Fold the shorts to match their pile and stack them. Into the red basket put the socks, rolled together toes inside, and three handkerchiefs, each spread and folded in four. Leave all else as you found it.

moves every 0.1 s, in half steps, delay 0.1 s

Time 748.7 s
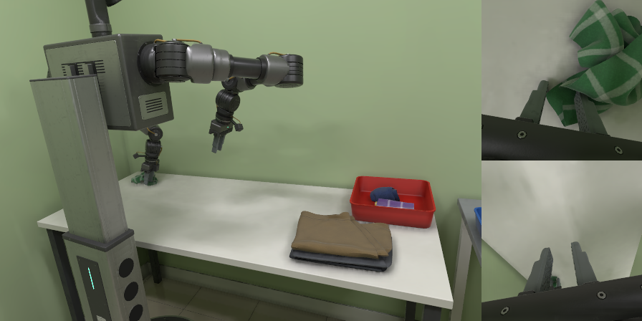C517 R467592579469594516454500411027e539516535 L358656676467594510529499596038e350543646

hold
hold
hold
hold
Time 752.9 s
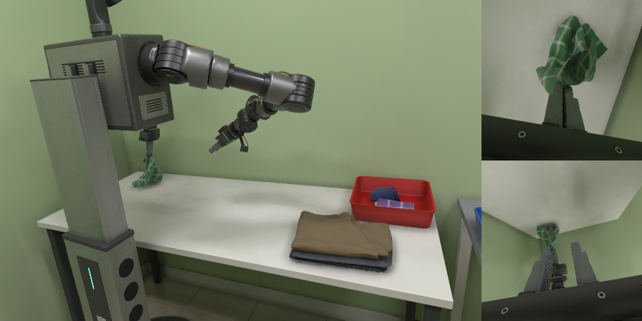C517 R462594587428558538453500412027e541532509 L372611662481598509539499592002e336511656

R488500513512500521500 L541442452495504494500e520450502
R486500514511500519500 L540444454495504494500e524446501
R487500516512502521500 L541440455495504494500
R488502513512502521500 L542442454496504493500
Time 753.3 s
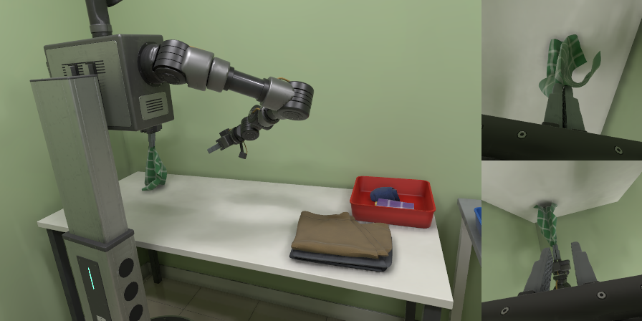C517 R460594591420542543453500412027e539539507 L381598652486599507542500591002e340498656

R488500513512502521500 L542440454496504493500e523448496
R488500513511502519500 L538442452495504494500e530442493
R488500513510502521500 L540442454495504494500e528444492
R488502513511500522500 L541444452496504493500
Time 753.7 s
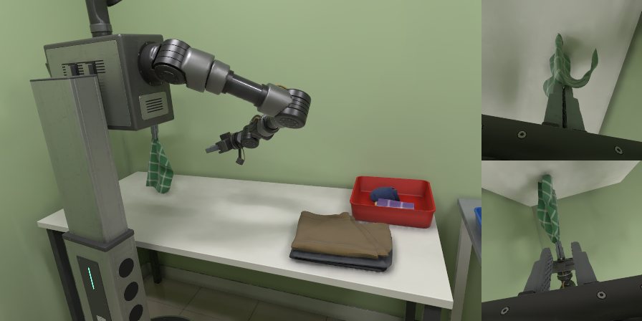C517 R458594593416529546452500412027e537543507 L388588644491599505544500590002e343490656

R481500518512500521500 L547448450496504493500
R475500521512500521500 L553454448495502494500
R474500522511500522500 L556458445495502494500
R474500522512500524500 L556458445496504493500
